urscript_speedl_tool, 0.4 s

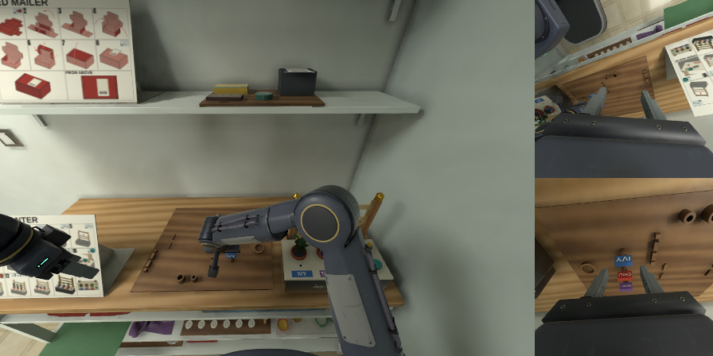R -145 609 378, -1 94 33, -100 0 -2, 57. L -420 397 209, 11 97 24, -91 0 41, 63. Base. Camera 720, 0 59 81, 100 0 0

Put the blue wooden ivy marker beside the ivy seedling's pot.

speedl(in_tool([0.000, 0.000, 0.000, 0.00, 0.00, 0.00]), a=5) # right
rq_move(122) # right
speedl(in_tool([0.003, 0.001, -0.001, 0.00, 0.00, 0.00]), a=5) # left
rq_move(110) # left
set_base([0.000, 0.000, 0.000])
